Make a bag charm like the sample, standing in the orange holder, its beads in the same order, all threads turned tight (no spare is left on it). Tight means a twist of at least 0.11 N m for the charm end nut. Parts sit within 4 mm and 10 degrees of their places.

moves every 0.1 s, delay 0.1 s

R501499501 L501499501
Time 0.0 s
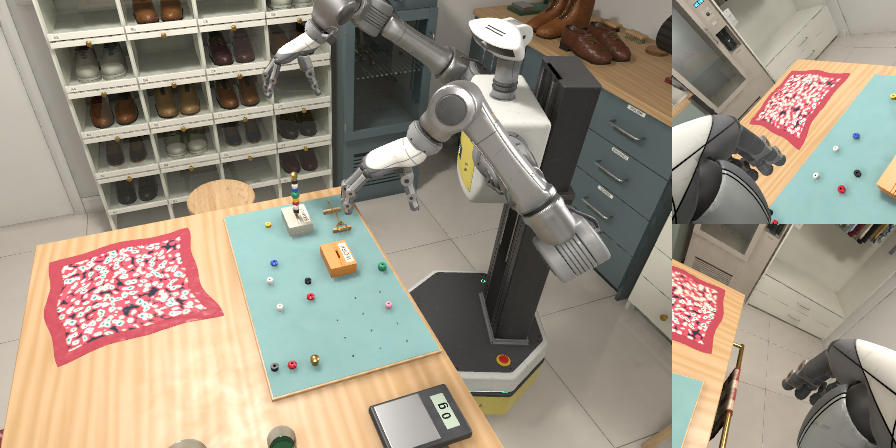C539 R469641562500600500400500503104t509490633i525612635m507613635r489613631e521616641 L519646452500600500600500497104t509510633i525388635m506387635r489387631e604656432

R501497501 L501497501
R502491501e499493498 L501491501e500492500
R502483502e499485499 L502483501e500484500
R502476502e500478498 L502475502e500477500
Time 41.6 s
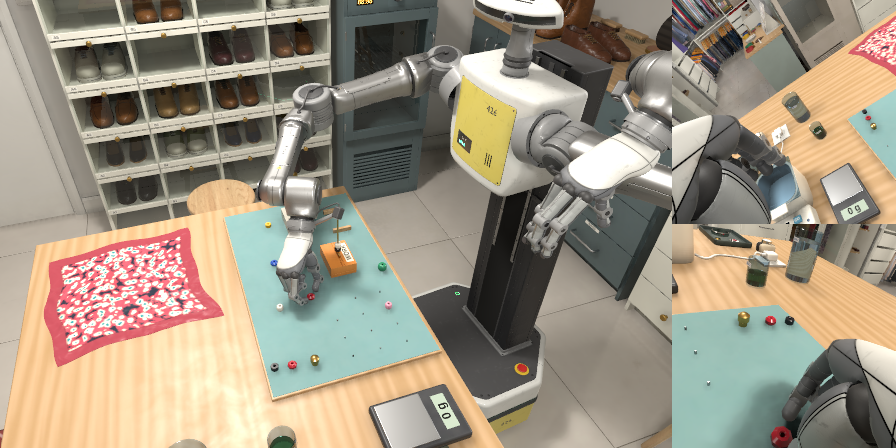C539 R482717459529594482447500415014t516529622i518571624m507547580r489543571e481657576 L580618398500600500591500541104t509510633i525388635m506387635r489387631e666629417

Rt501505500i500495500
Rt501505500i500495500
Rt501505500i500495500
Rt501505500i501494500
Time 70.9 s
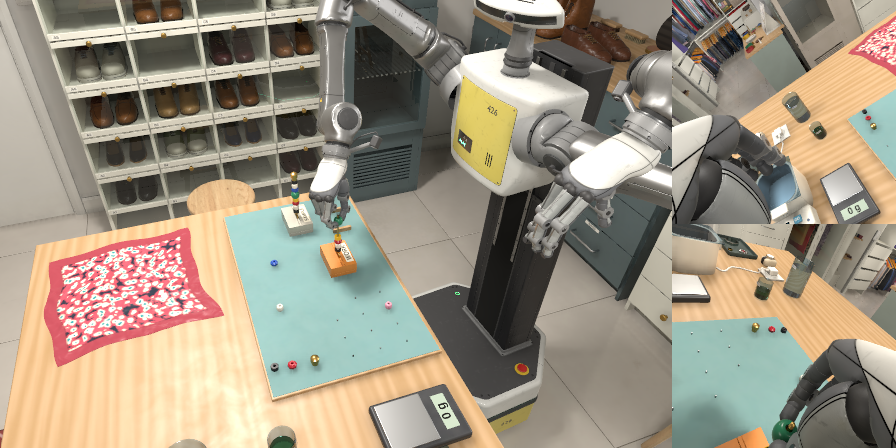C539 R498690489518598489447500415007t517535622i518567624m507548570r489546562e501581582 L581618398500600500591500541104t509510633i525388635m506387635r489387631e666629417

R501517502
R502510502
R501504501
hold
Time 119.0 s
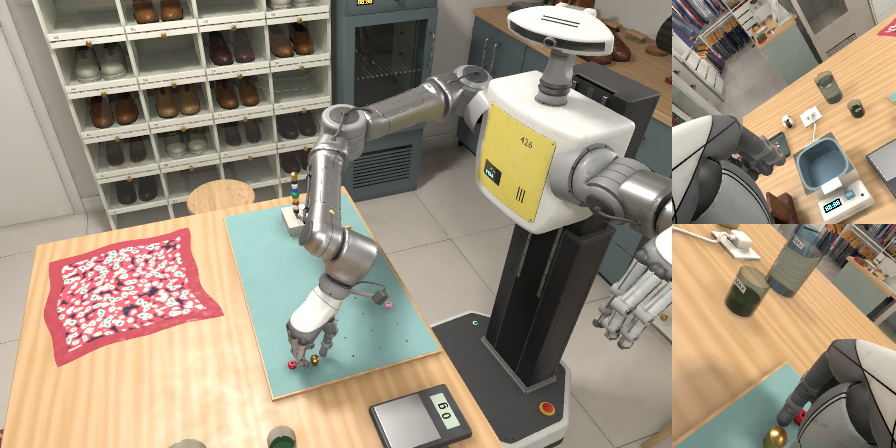C539 R486714414500600500421500438013t515531634i516571635m507547580r489543571e501644516 L591618360500600500591500541104t509510633i525388635m506387635r489387631e677629379

Rt501504500i501495500
Rt501504500i501495500
Rt501504500i500499500
Rt500503499i500496499
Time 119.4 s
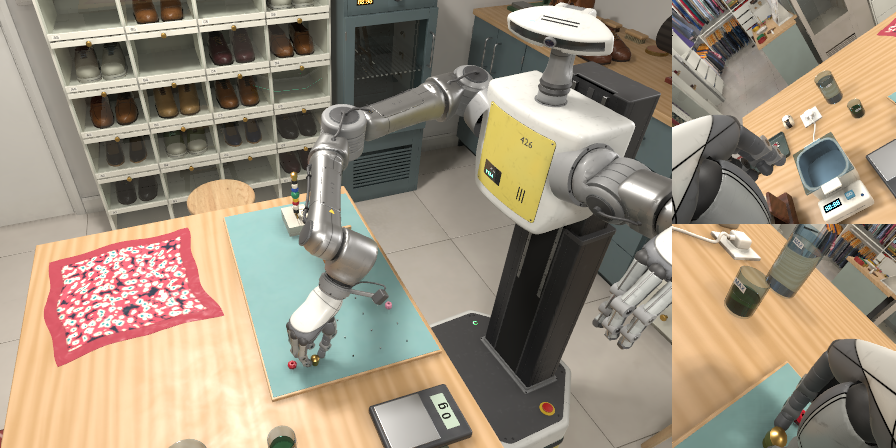C539 R486714414500600500421500438006t516534634i517566636m507547580r489543571e501644516 L591618360500600500591500541104t509510633i525388635m506387635r489387631e677629379

Rt501509497i501490497m500500498r500500498
Rt501514495i502484494m500500496r500500497
R501496501t501515495i503484494r500500497
R501489501t501515495m500500497r500500497
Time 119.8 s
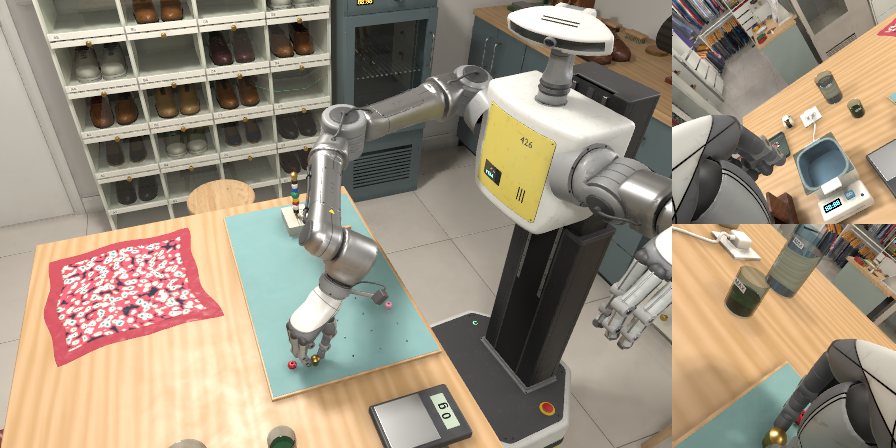C539 R486714414500600500421500438004t516536634i517565635m507547578r489544569e501644516 L591618360500600500591500541104t509510633i525388635m506387635r489387631e677629379

R500482505500499500500t501516495m500500497r500500497
R499478512500497500500t501516495i502485495m500500497r500500497
R496477525500495500500t501515495m500500497r500501497
R492476540500492500500t501515495m500500497r500501497
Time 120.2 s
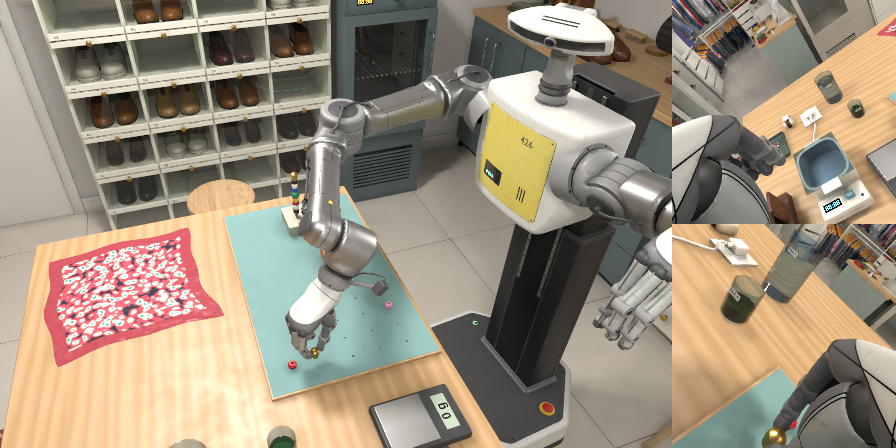C539 R486709416500600500423500437004t516536634i517564635m507547574r489544566e499641519 L591618360500600500591500541104t509510633i525388635m506387635r489387631e677629379

R490476550500489499500t501515495m500500497r500501497
R490476554500488499500t501515496m500500497r500501497
R492477554500488499500t501515496m500500497
R496477554501488499500t501515496m500501497r500501499
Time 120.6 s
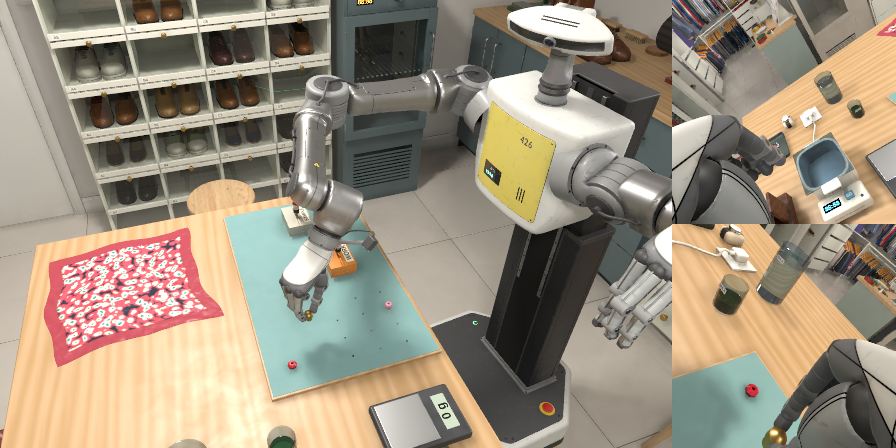C539 R482699434499600499432499427004t516536634i517565635m507548570r489545562e490634540 L591618360500600500591500541104t509510633i525388635m506387635r489387631e677629379

R500476554501488499500t501515495r500501499
R504476554500488499500t501515495
R508476554500487499500t501515495
R512476553501487499500t501515495
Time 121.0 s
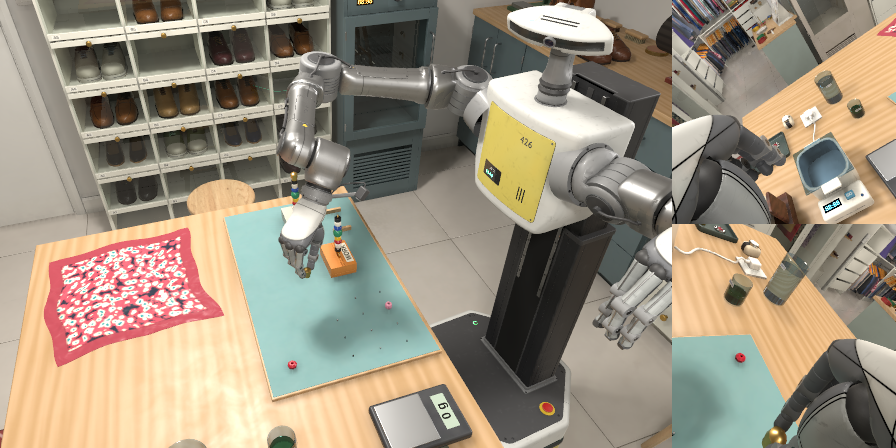C539 R481690456499600499445499416004t516536634i517565635m507549568r489546560e486630564 L591618360500600500591500541104t509510633i525388635m506387635r489387631e677629379

R515477552501488499500t501515495
R518477551501488499500t501515495
R518478549501489499500t501515495
R517479546500489499500t501515495
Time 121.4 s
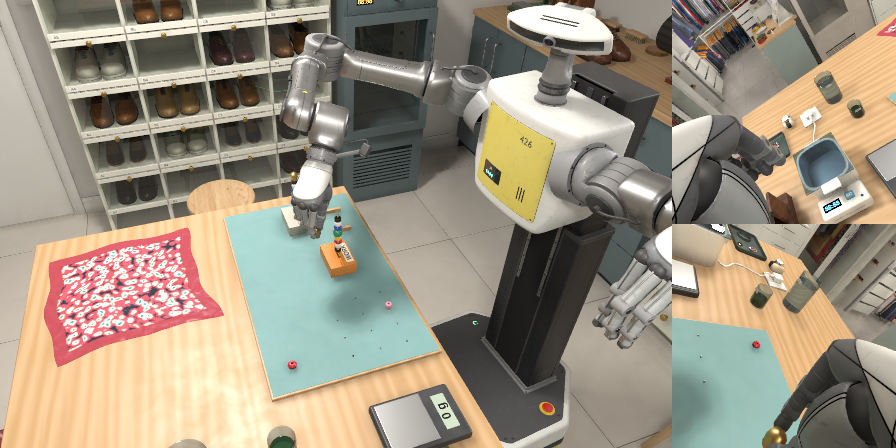C539 R487680477499600499461499408004t516536634i517565635m507549568r489546560e489626587 L591618360500600500591500541104t509510633i525388635m506387635r489387631e677629379

R513485534500492499500t501515495
R507492518t501515495
R503498505501499499500t501515495
Rt501515495
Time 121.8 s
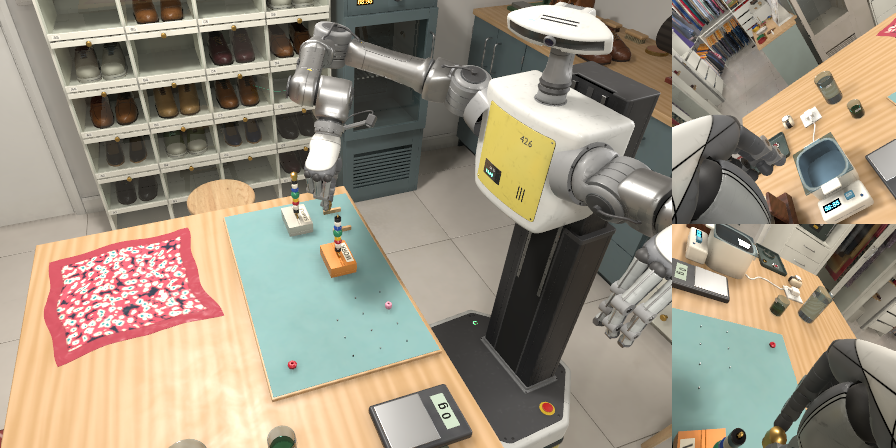C539 R492674491499600499471499404004t516536634i517565635m507549568r489546560e493625601 L591618360500600500591500541104t509510633i525388635m506387635r489387631e677629379

Rt501515495
Rt501515495
Rt501515495
R505500500t501515495
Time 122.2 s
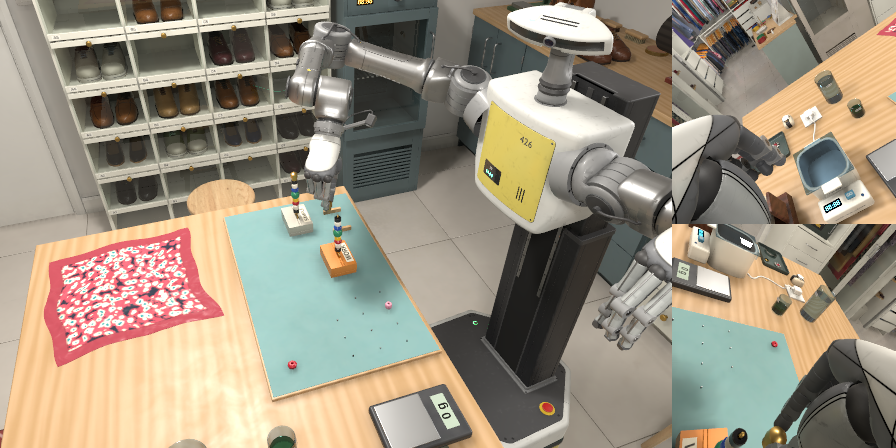C539 R492674490500600500471500404004t516536634i517565635m507549568r489546560e493625601 L591618360500600500591500541104t509510633i525388635m506387635r489387631e677629379

R510502498t501515495
R514502497t501515495
R514502497t501515495
R509503499t501515495
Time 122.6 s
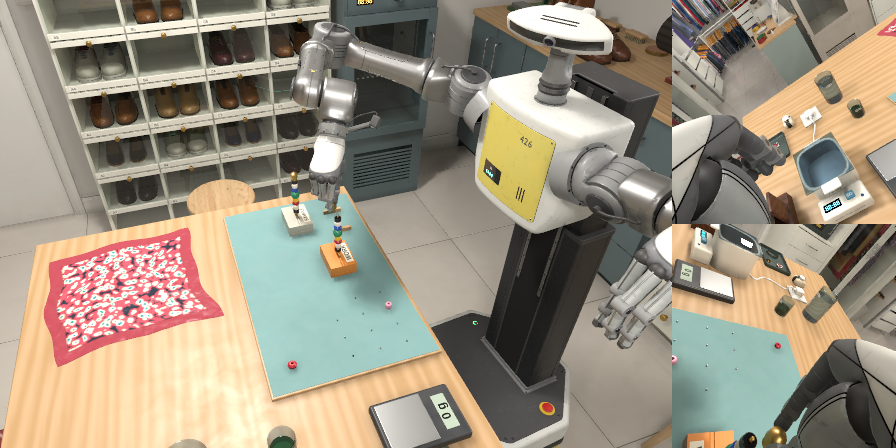C539 R495675490500600500471500404004t516536634i517565635m507549568r489546560e492625600 L591618360500600500591500541104t509510633i525388635m506387635r489387631e677629379

R503503501t501515495
R500503501t501515495
R500504501t501515495
R501505501t501515495
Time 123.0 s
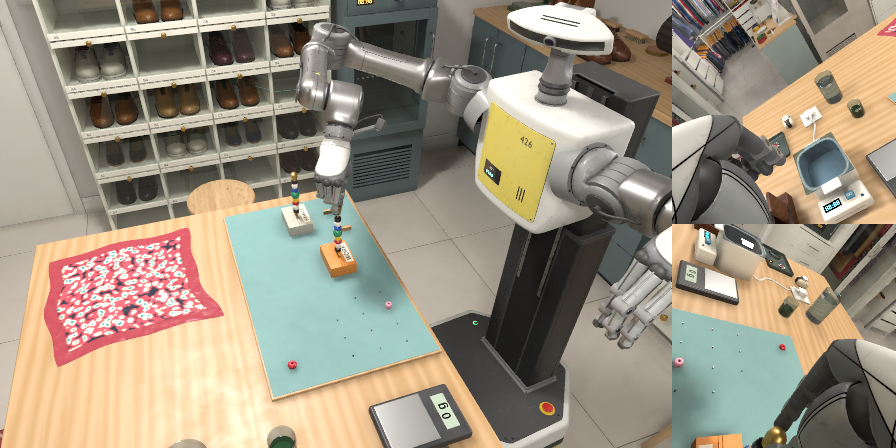C539 R497676489500600500471500404004t516536634i517565635m507549568r489546560e492625599 L591618360500600500591500541104t509510633i525388635m506387635r489387631e677629379

R501504502t501515495
Rt501515495
Rt501515495
Rt501515495
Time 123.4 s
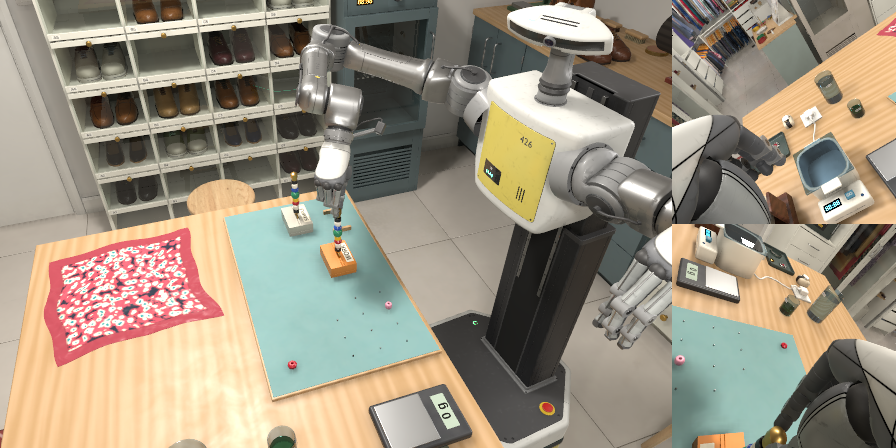C539 R497678489500600500471500404004t516536634i517565635m507549568r489546560e492626599 L591618360500600500591500541104t509510633i525388635m506387635r489387631e677629379

Rt501515495
Rt501515495
Rt501515495
R501500501t501515495
Rt501515495
Rt501515495
R500500502t501515495
Rt501515495
Rt501515495
Rt501515495
R501500501500505500500t501515495
R501501501500514500500t501515495
R501501502500528500500t501515495
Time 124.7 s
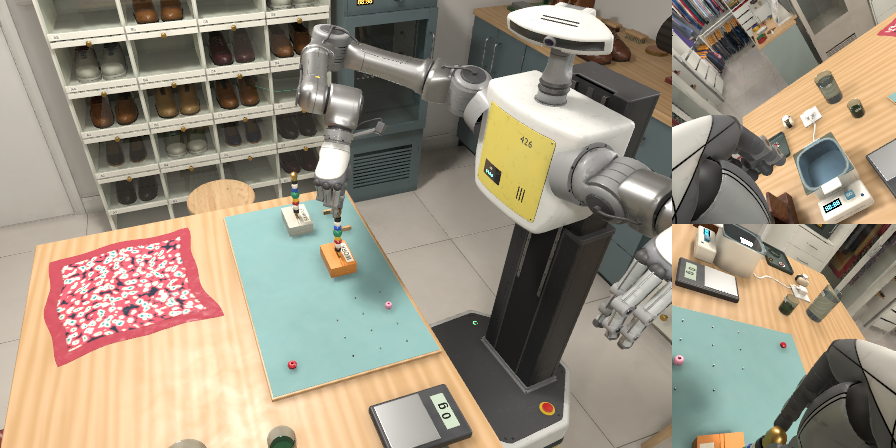C539 R497678489500600500469500405004t516536634i517565635m507549568r489546560e492625599 L591618360500600500591500541104t509510633i525388635m506387635r489387631e677629379

R501501502501543500500t501515495
R501501502501552500500t501515495
R501501501500556501500t501515495
R500501501500556501500t501515495
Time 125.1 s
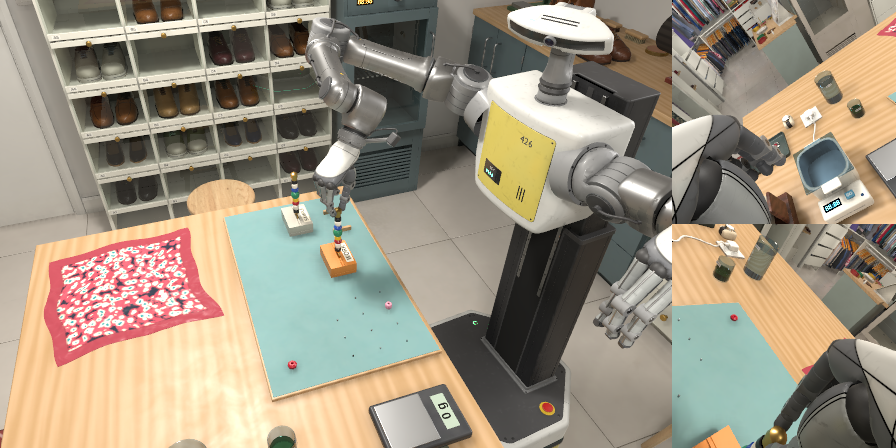C539 R497678489501600500424501435004t516536634i517565635m507549568r489546560e491618590 L591618360500600500591500541104t509510633i525388635m506387635r489387631e677629379

R501501501501556501500t501515495e497489437
R502501502502556500500t501515495e506475436
R502501501502556501500t501515495e516460438
R502501501502556501500t501515495e524455442
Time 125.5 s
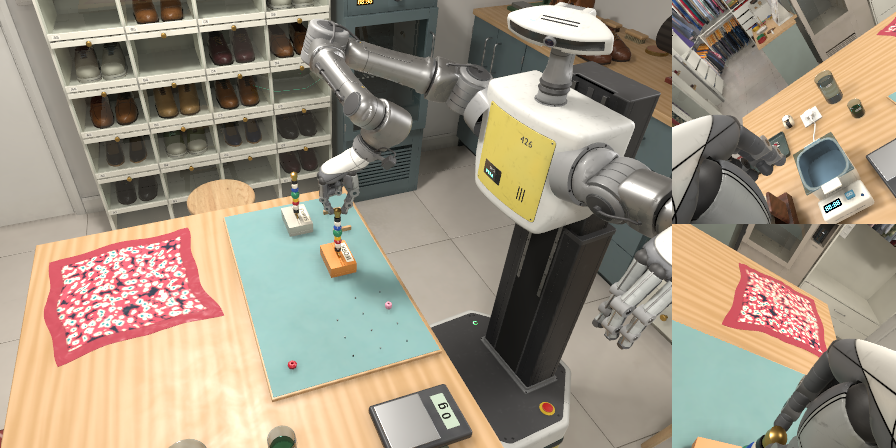C539 R497678489501600499400501508004t516536634i517565635m507549568r489546560e491611566 L591618360500600500591500541104t509510633i525388635m506387635r489387631e677629379

R502501502502556500500t501515496e527460449
R501501501501557500500t501515496
R500501501500556500500t501515496
R499501501500556500500t501515495
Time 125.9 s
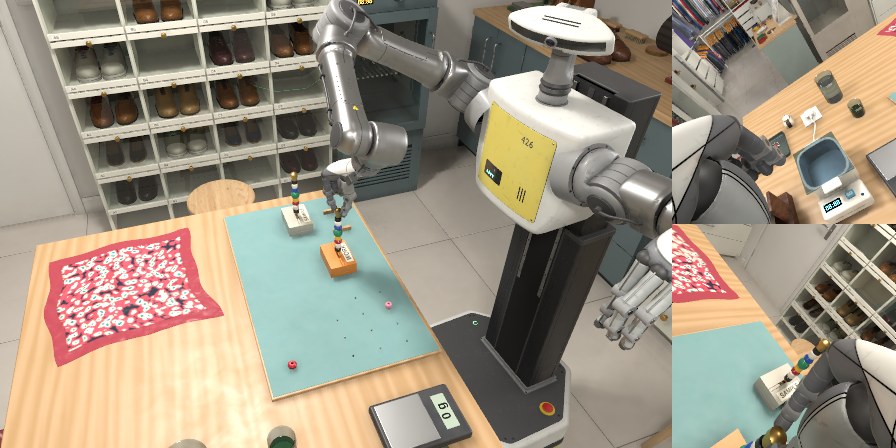C539 R498678489500600500437500578004t516536634i517565635m507549568r489546560e500597547 L591618360500600500591500541104t509510633i525388635m506387635r489387631e676629379

R500501501500556500500t501515495
R501501501500556499500t501515495e493519494
R501501501500556499500t501515495
R501501501500556499500t501515495
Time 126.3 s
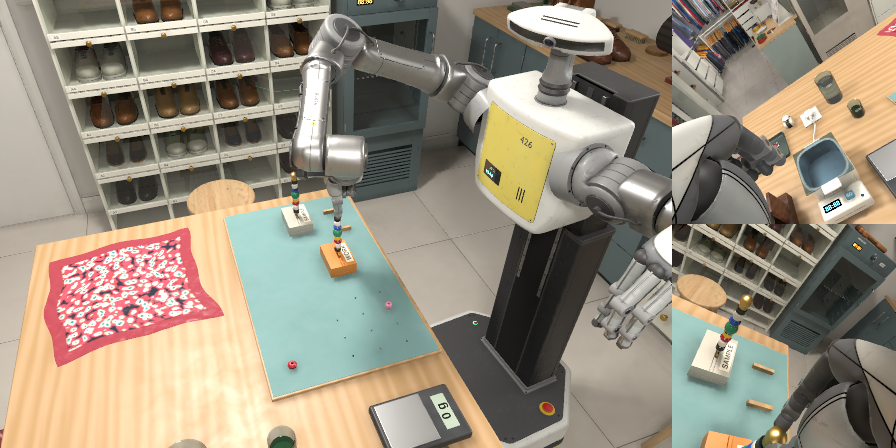C539 R498678489499600500511500599004t516536634i517565635m507549568r489546560e497604543 L591618360500600500591500541104t509510633i525388635m506387635r489387631e676629379

R500501501500556499500t501515495
R499501501499556500500t500515495e490511525
R500501501499556500500t500515495
R500501501499556499500t500515495
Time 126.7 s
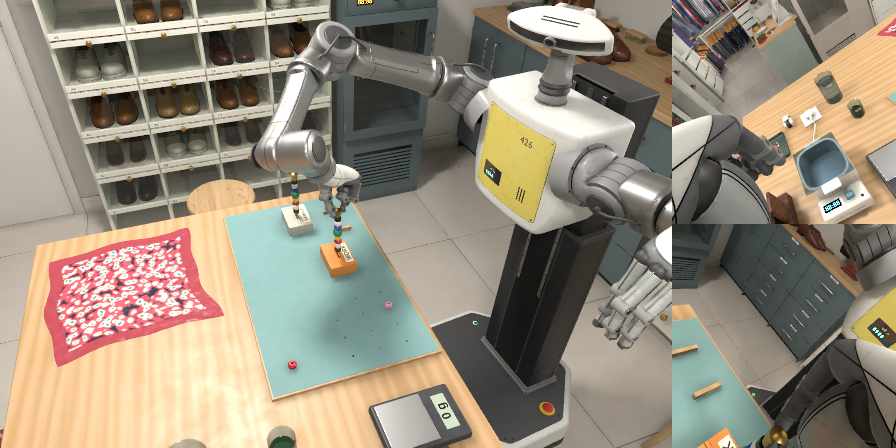C539 R498678489499600501579500562004t516536634i517565635m507549568r489546560e493610550 L591618360500600500591500541104t509510633i525388635m506387635r489387631e677629379

R500501501499556499500t500515495e495502543
R499501501499557499500t500515495
R499501501499557500500t500515495
R499501502498556500500t500515495e508489550
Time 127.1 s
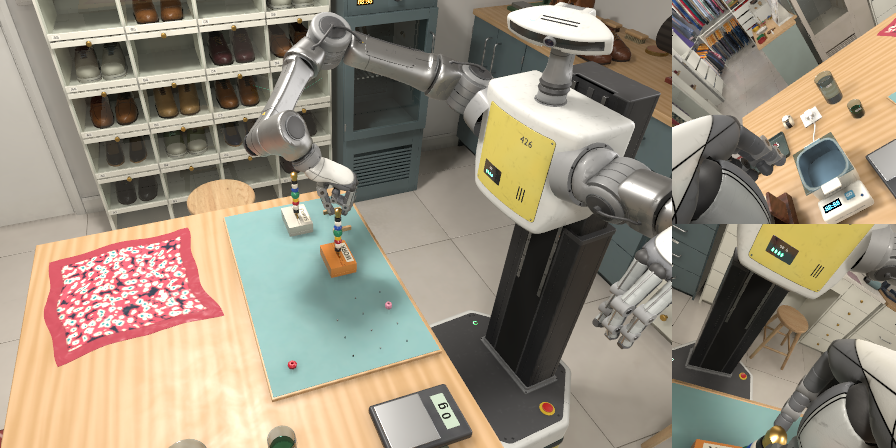C539 R498678488500600501599501487004t516536634i517565635m507549568r489546560e491609567 L591618360500600500591500541104t509510633i525388635m506387635r489387631e677629379

R500501502498556500500t500515495
R500501502499556500500t500515495
R499501502499556500500t500515495
R499500502498550500500t500515495
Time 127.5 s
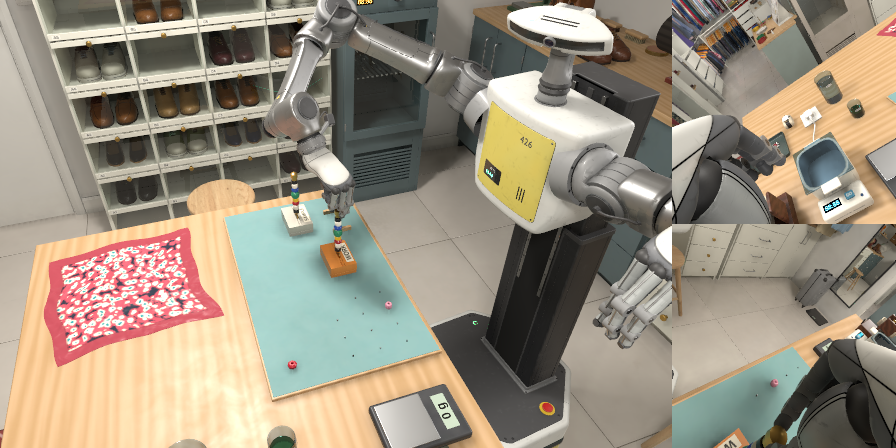C539 R497678489500600502560501420004t516536634i517565635m507549568r489546560e496602586 L591618360500600500591500541104t509510633i525388635m506387635r489387631e677629379

R500500502498538500500t500515495
R500500501499523500500t500515495
R500500501499510501500t500515495
Rt500515495
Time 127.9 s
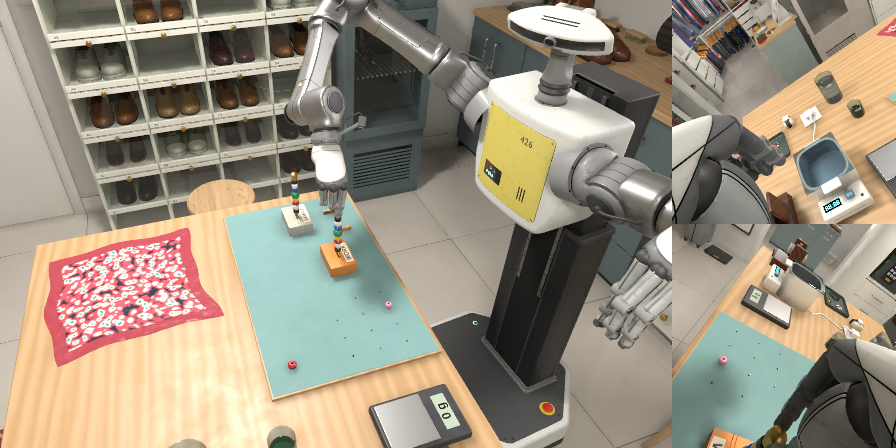C539 R497678489501600500508500400004t516536634i517565635m507549568r489546560e504590590 L591618360500600500591500541104t509510633i525388635m506387635r489387631e677629379

Rt500515495
R500500502500500500500t500515495
Rt500515495
Rt500507498i501492498
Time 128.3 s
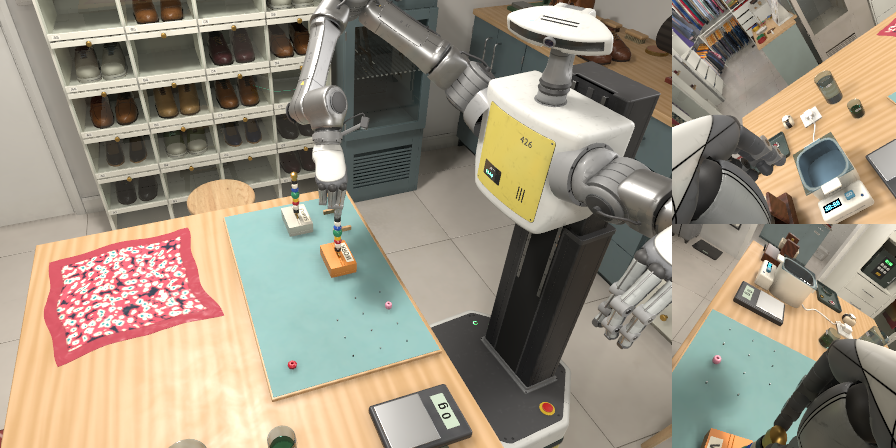C539 R497678489500600500506500400004t516536634i517565635m507549568r489546560e504589590 L591618360500600500591500541104t509510633i525388635m506387635r489387631e676629379

R501501501500499500500t500501500i500499500
R501501501500494500500t500499500i500501500
R501500501500485500500
R500500502500472500500t500499500i500501500
R500500502500458500500i500501500
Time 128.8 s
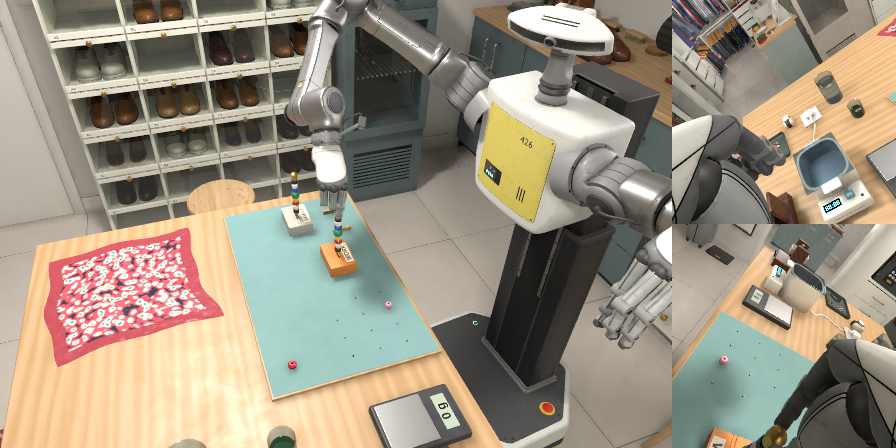C539 R497679489500600500516500401007t516534634i517566636m507549568r489546560e502593590 L591618360500600500591500541104t509510633i525388635m506387635r489387631e677629379

R500500501500448500500t499496500i499505500m500500501r500500501e477535478
R501499500500444499500m500500502r500498505
R501499500500444499500m500499508r500499506
R501499501500444500500i500501500m500499505r500499506e489515450
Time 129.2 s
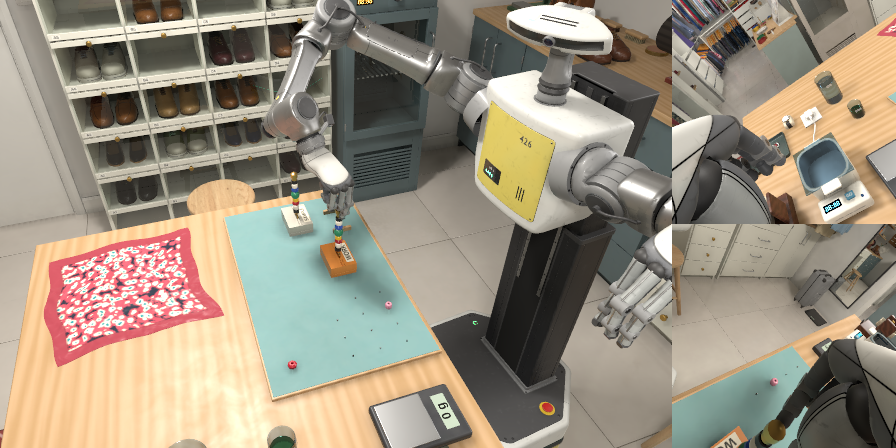C539 R497679489500600500574500433012t515531634i516570636m507549568r489546562e494606583 L591618360500600500591500541104t509510633i525388635m506387635r489387631e677629379

R501499501500444500500t500499500m500499508r500499506
R501499501501445500500m500500506r500499505
R501500501501445500500
R501499501501444501500e506499451
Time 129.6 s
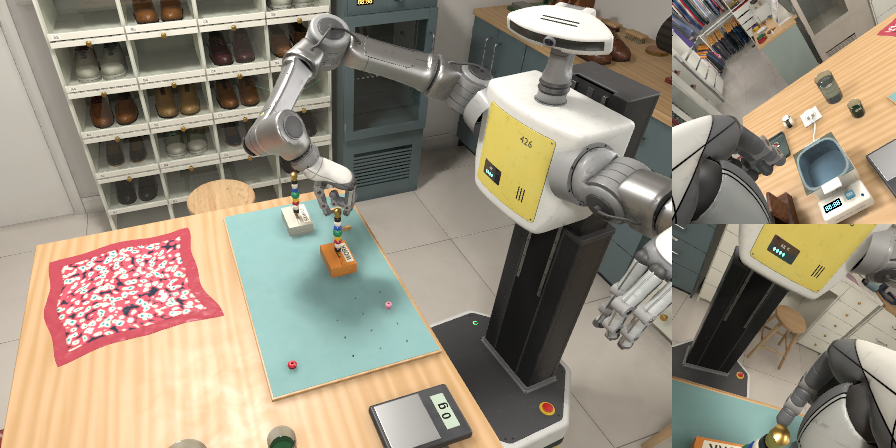C539 R497679489500600499600500507013t515530634i516572636m507547577r489544570e491611564 L591618360500600500591500541104t509510633i525388635m506387635r489387631e677629379

R501499501501444501500m499500501
R502499501501444501500e513486461
R502499501501444501500e519473465
R501498502501445502500m500500501e523465471
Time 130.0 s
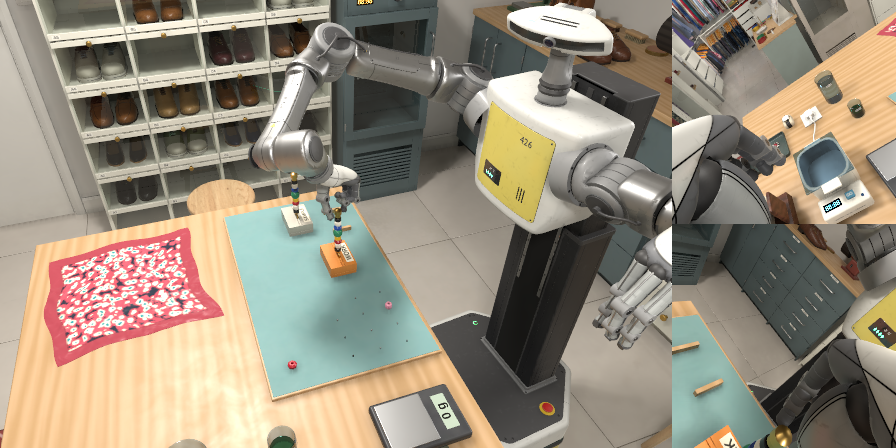C539 R497679489501600499565500576014t515530634i516572636m507547580r489544571e494609548 L591618360500600500591500541104t509510633i525388635m506387635r489387631e677629379

R501498502501445502500e525462478
R500498502500444501500e521468487
R500498501500444501500
R500499502500444501500
